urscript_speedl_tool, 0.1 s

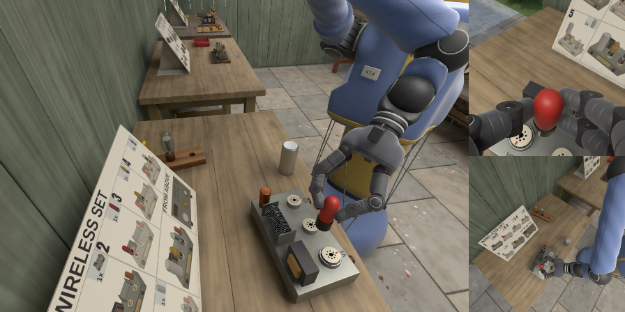R 190 378 313, -57 65 -51, -69 -4 72, 21, tips 0 -22 176, 15 20 178, -15 21 178. Base. Camera 568, 0 63 78, 100 0 0

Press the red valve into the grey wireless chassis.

speedl(in_tool([-0.029, -0.091, 0.025, 0.00, 0.00, 0.00]), a=5)
rq_move(244)
set_thumb([0.000, 0.000, 0.000])
set_index([0.000, 0.000, 0.000])
set_middle([0.000, 0.000, 0.000])
set_base([0.000, 0.000, 0.00])
